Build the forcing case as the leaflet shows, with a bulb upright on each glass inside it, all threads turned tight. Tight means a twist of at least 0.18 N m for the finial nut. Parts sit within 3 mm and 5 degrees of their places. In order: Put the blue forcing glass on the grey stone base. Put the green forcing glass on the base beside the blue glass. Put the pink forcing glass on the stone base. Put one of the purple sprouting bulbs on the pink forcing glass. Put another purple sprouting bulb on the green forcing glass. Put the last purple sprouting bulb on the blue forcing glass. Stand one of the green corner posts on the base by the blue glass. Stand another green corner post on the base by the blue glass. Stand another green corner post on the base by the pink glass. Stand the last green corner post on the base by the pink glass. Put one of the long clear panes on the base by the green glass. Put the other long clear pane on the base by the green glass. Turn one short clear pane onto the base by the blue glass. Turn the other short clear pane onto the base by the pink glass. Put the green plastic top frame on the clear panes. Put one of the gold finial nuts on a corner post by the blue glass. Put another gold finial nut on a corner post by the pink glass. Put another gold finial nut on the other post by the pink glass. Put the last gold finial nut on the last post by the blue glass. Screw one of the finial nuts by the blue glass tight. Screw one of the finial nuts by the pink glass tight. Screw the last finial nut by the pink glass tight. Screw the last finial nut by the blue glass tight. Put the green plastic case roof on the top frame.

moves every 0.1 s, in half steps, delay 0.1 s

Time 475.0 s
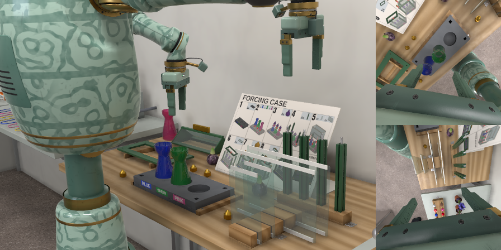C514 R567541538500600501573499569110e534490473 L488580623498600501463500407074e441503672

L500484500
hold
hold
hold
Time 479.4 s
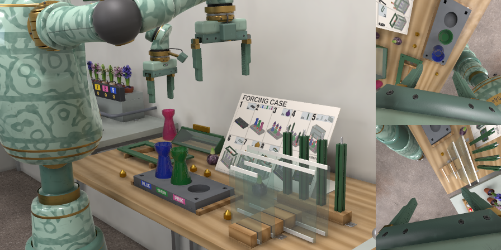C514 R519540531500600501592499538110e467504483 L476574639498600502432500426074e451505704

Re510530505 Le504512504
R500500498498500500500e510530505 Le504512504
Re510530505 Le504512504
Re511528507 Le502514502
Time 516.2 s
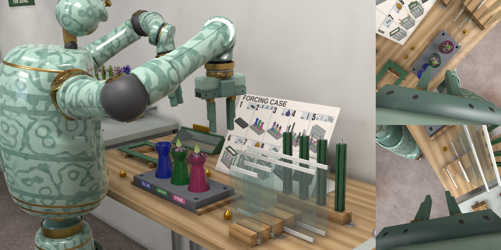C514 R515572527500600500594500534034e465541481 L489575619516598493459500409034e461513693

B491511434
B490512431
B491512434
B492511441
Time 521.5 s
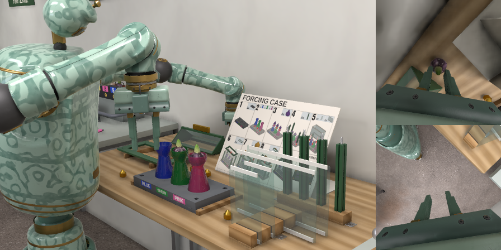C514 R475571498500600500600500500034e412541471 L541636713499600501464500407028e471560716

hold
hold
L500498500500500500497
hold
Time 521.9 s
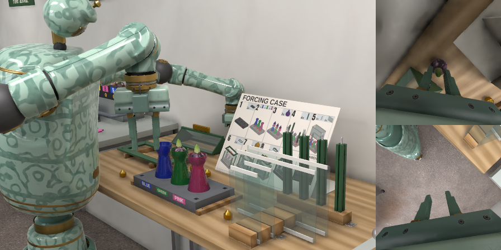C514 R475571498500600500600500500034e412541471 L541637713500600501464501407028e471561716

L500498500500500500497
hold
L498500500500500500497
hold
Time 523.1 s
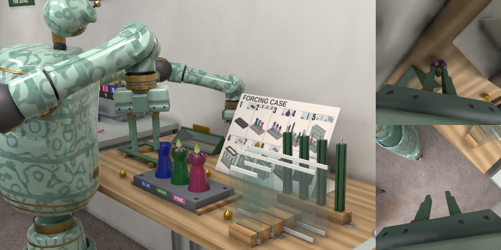C514 R475571498500600500600500500034e412541471 L541633713500600501464501407017e471559717

hold
hold
hold
L498474498
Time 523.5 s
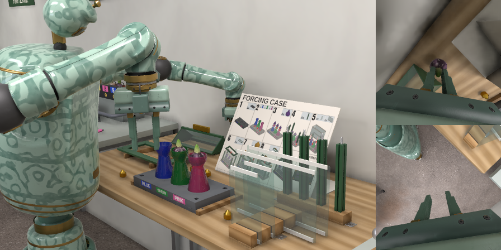C514 R475571498500600500600500500034e412541471 L541631713499600501464501407017e471558718

L498446498
L496418496e491458513
L491402493e487450515
L485396485e481452518
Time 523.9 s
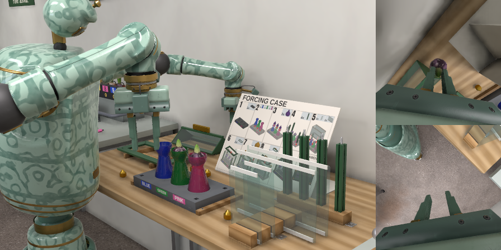C514 R475571498500600500600500500034e412541471 L540618712500600501464501407017e469553720

L478398476e477456518
L467408462e477458518
L454424451e474462520
L441448436
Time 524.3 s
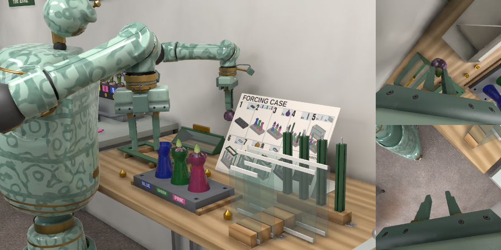C514 R475572498500600500600500500034e412541471 L535598706500600501464501407017e465543724

L432472427
L428486421
L425490420
L425490418
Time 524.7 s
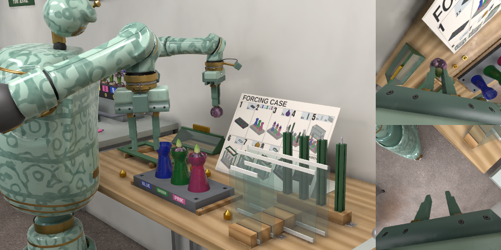C514 R475572498500600500600500500034e412541471 L521592691500600501464501407017e459539728

L425490418498500500500
L425490420
L425490418
L425492418
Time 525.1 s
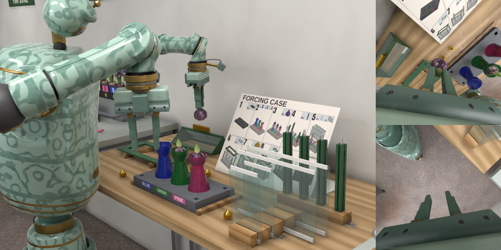C514 R475571498500600500600500500034e412541471 L505589674501600501464501407017e457536729

L425494418
L423496418
L425498418
L427506419
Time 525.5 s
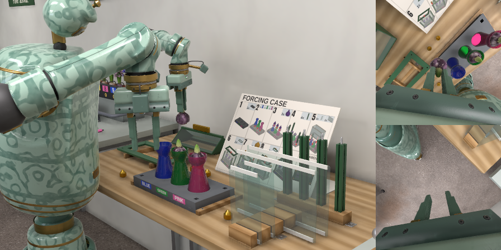C514 R475571498500600500600500500034e412541471 L490588656501600501464501407017e461531725

L430516421
L443530436
L460538457
L476538478498502502500
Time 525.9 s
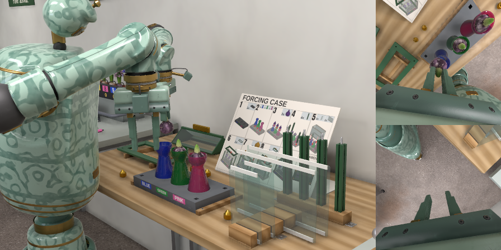C514 R475572498500600500600500500034e412541471 L477593642501600501464501407017e469527714

L489532491
L498518498
hold
L498500500
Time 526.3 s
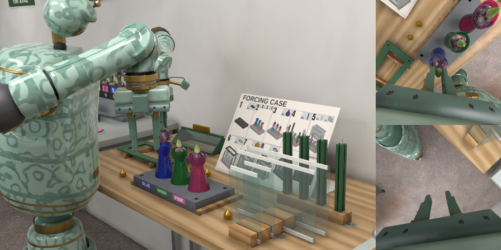C514 R475571498500600500600500500034e412541471 L475598640500600500463501407017e472530711

hold
L498502500
L498512500
L496526500
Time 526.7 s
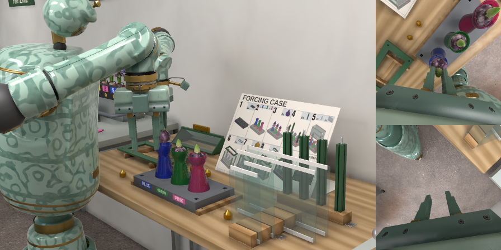C514 R475571498500600500600500500034e412541471 L475599640500600500463500407017e472530712

L496536500
L498538500
L500530500
L500520500
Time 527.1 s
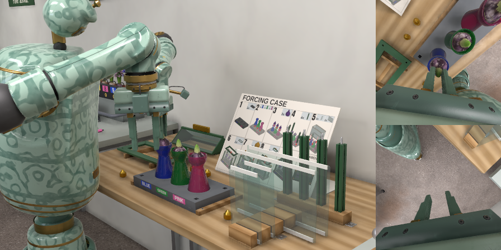C514 R475572498500600500600500500034e412541471 L474607640500600500463500407017e474535711

L498510500
hold
hold
L500500500
L500500500500498500517
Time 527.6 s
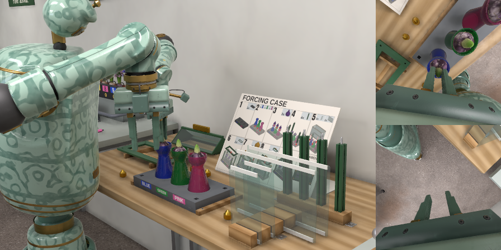C514 R475571498500600500600500500034e412541471 L474609640500600500463500407017e474536711

hold
hold
hold
L498496500
L500474500
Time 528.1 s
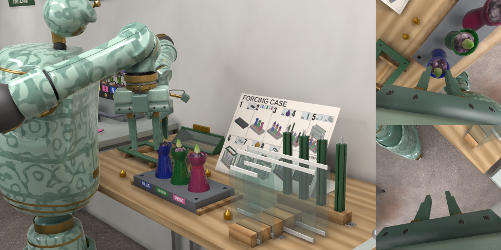C514 R475572498500600500600500500034e412541471 L474609640500600500464500407034e474536711

L500448504
L506426520500502500500
L511420539
L521426563500502500500
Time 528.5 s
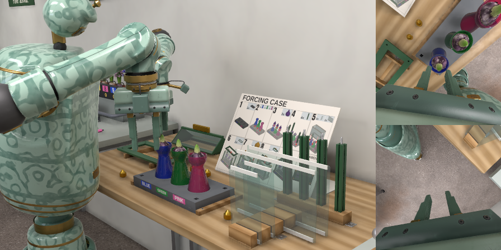C514 R475572498500600500600500500034e412541471 L475599642500600500463500407034e471531713

L528436580500504500500
L531448592
L534458598502504500500
L534466602502504500500
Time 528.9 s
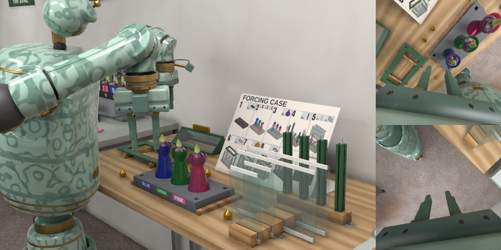C514 R475571498500600500600500500034e412541471 L481585657501600500462500408034e457529727

L534470604502504500500
L534472604502504502500
L536472603502504502500
L534474600504504500500
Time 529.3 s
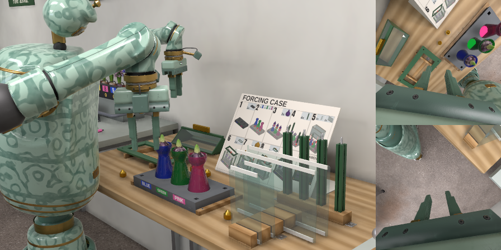C514 R475571498500600500600500500034e412541471 L488578679500600500459500409034e444534737

L531474592504504500500
L524480572502504500500
L516488551
L508494527
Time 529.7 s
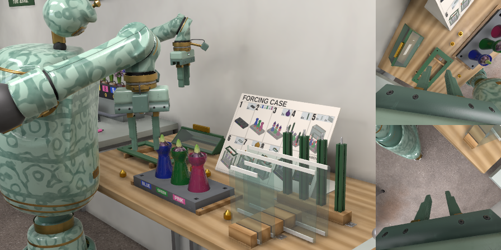C514 R475571498500600500600500500034e412541471 L494572697500600500456500410034e439537740

hold
hold
L500500500
hold
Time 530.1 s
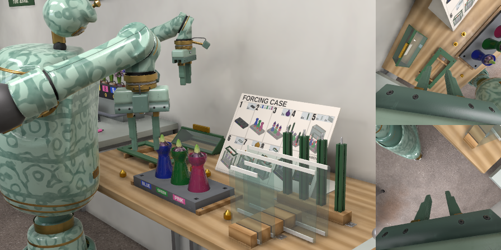C514 R475571498500600500600500500034e412541471 L496572701500600501456500410034e438538740

B500498506
B500494516
B500489527
B501485538
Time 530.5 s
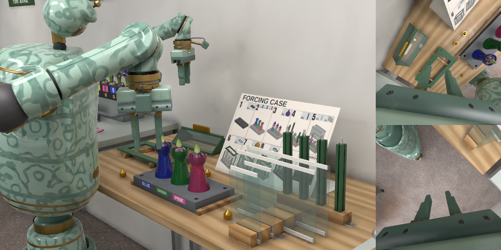C514 R477571499500600500600500502034e414541471 L494572702500600501458501409034e435538740

B501482548
B502479557
B502476564
B502473570
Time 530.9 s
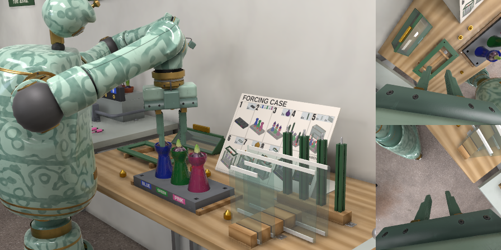C514 R491571505500600500599500516034e433541469 L480572709500600501470501404034e417538738

B502471575
B502471577
B503470580
B503470580
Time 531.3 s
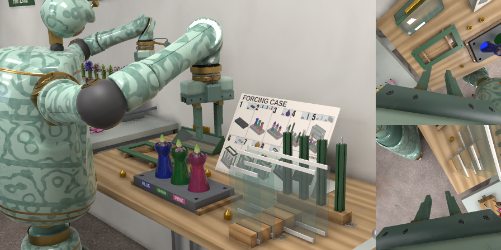C514 R511572518500600500593500537034e463541470 L456572715500600501492501400034e388538730

B502471576
B502472572
B502474568
B502477561
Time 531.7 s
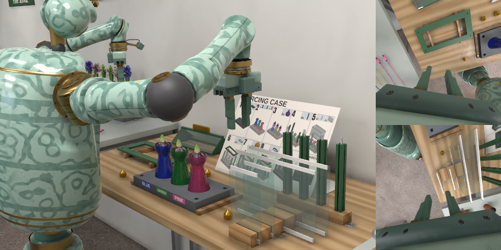C514 R529571537500600500582500557034e493541479 L431572716499600501515501401034e361538715

B501480553
B501484543
B501487534
B500491523
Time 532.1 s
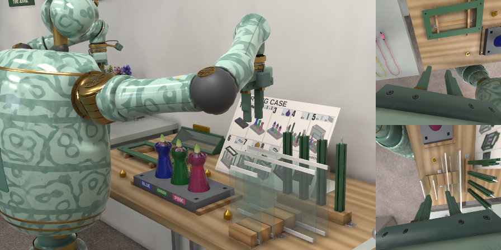C514 R539572553500600500572500570034e513541490 L413572713499600501531501405034e344538701

B500496511
hold
hold
hold
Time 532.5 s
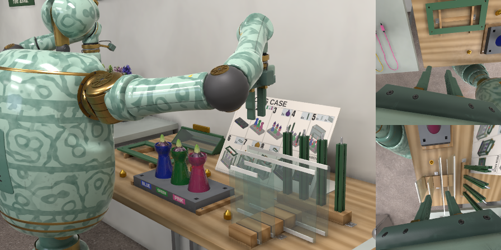C514 R541571557500600500568500573034e518541493 L408572712499600501535501406034e340538697

hold
hold
hold
R505500508500520500500
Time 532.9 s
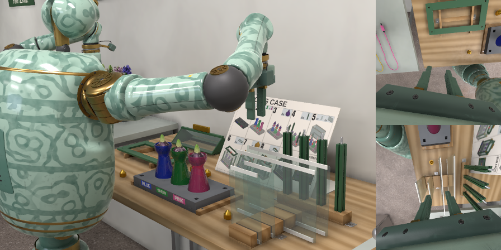C514 R541571557500600500569500573034e518541493 L408572712499600501535501406034e340538697

R511500515500542500508
R518502525500564500500
R524502530500580500500
R527502532500590500500
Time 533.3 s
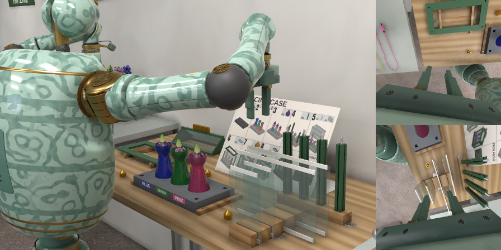C514 R544572560499600500586500551042e520541496 L408572712499600501535501406034e340538697

R527502532500592498500
R525502532500590498500
R525502534502592498500
R525502534502592498500
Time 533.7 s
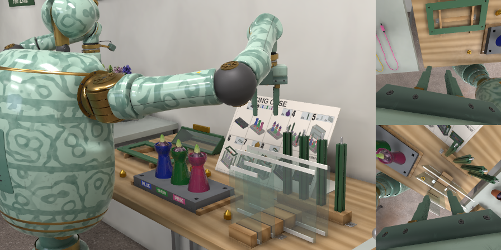C514 R549572567499600500599501486042e524541504 L408572712499600501535501406034e340538697

R527502534500592498500
R527504534500592500500
R525504532502592500500
R525504532502592498500e511500537
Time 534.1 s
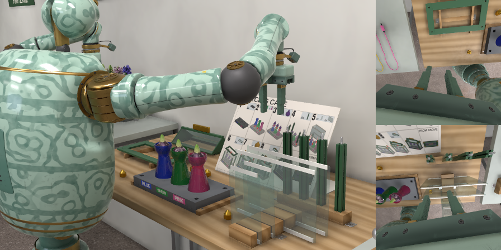C514 R555573575499600500568501427042e527542513 L408572712499600501535501406034e340538697

R527504532500590498500
R527506534500592500500e509500541
R525510534500592500500e507502540
R527512534500592498500e505500538
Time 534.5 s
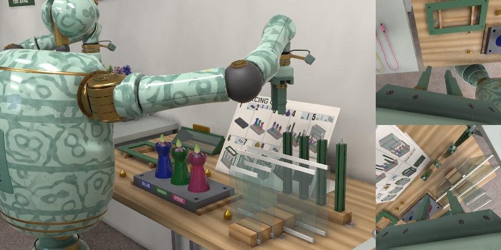C514 R561574582499600500506501400042e529542521 L408572712499600501535501406034e340538697

R527514532502592498500e505504536
R524522530502586498500
R520528528500576500500
R516532519500552500500e502514520
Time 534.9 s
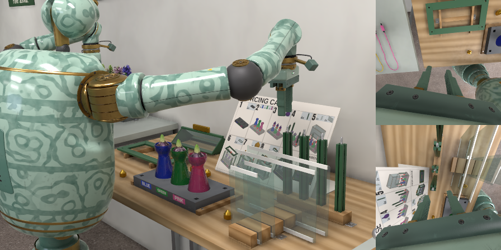C514 R567578589499600501443500418042e530543529 L408572712499600501535501406034e340538697

R507530509500530498500
R502516504502514498500
hold
R500500498500500500500
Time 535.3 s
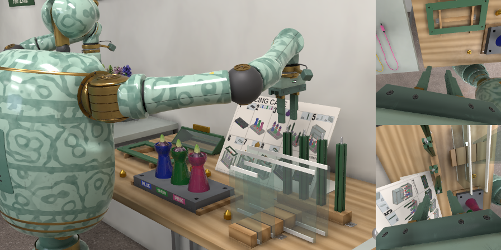C514 R569584592500600501423500437042e531546533 L408572712499600501535501406034e340538697

hold
R498502500
R496514498
R496530496
R498546496
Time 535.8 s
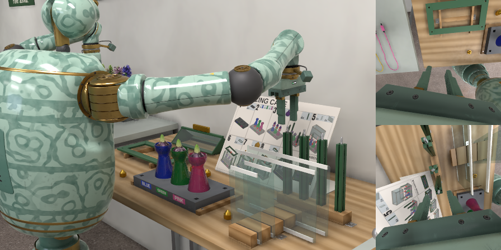C514 R569585592500600501423500437042e531547532 L408572712499600500535501406034e340538697

R498558498
R500564500
R500562500
R498550500
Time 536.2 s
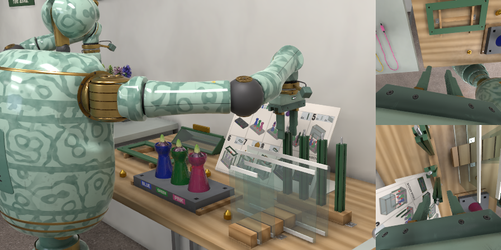C514 R568597592500600501423500437042e531554531 L408572712499600500535501406034e340538697

R498532498
R500514498
hold
hold
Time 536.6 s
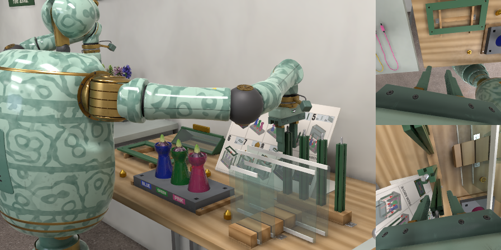C514 R569605592500600501423500437042e531558530 L408572712499600500535501406034e340538697

R498500500500502500460
R498500500500502500460
R500498500500500500463
R500498500
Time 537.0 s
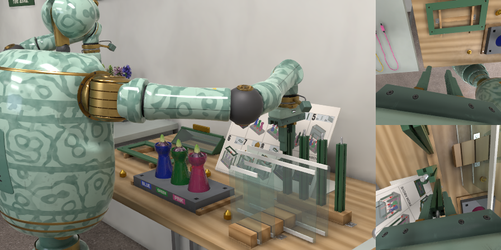C514 R568605592500600501422500437019e531558530 L408572712499600500535501406034e340538697

R498496498
R498480498
R500464498
R500460500
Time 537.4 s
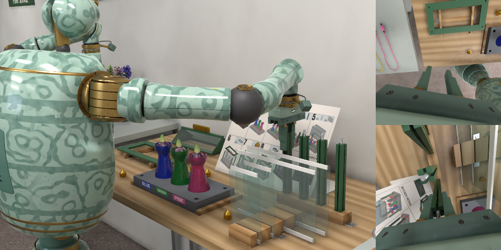C514 R568604592500600501422500437019e531557530 L408572712499600500535501406034e340538697

R500466500
R500480500
hold
hold
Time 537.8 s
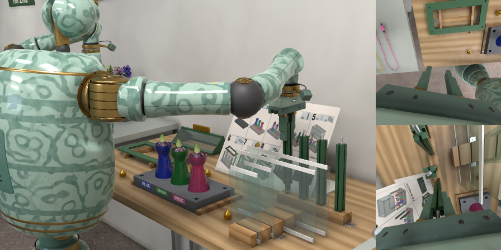C514 R568597592500600501422500437019e531554531 L408572712499600500535501406034e340538697

R489480507
R473460518
R449456538498500500500
R430466554
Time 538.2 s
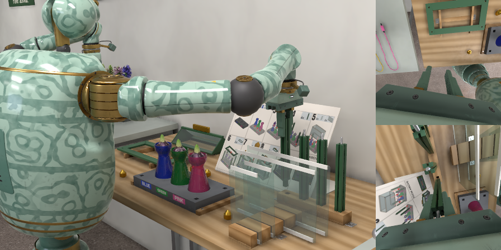C514 R566593594500600501422500437019e531552531 L408572712499600501535501406034e340538697

R419476563498500500500
R413482567498500500500
R413488567498500502500
R413492567498500502500
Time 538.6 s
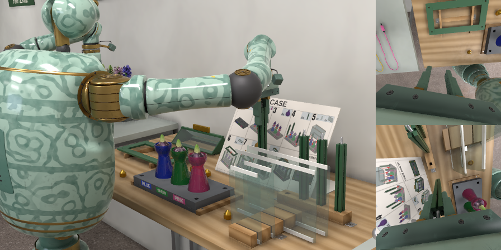C514 R549588607500600499422499437019e531550539 L408572712499600500535501406034e340538697

R413496567e491494563
R413498567498498500500
R411496565
R411496567498500502500
